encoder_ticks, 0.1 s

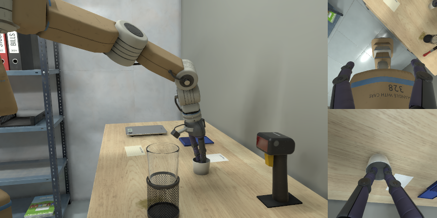R joints 82 6 131 36 45 16 152, 560 -430 55, 26 -6 -96, 47 88 8, 13, tips 0 -20 157, 0 10 156. L joints 159 -15 -114 74 -65 75 -88, 284 -10 491, 0 0 -100, 0 -100 0, 126, tips 0 75 146, 0 -74 147. Torso joints 674. Camera -177 -787 375, 81 56 -18, 57 -82 -1
2985,2116,3541,2458,2559,2225,3773,13,0,-20,157,0,10,156,3859,1873,752,2889,1311,2906,1051,126,0,75,146,0,-74,147,674

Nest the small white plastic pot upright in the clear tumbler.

2985,2117,3540,2458,2559,2224,3772,17,0,-25,157,0,16,157,3859,1873,752,2889,1311,2906,1051,126,0,75,146,0,-74,147,674
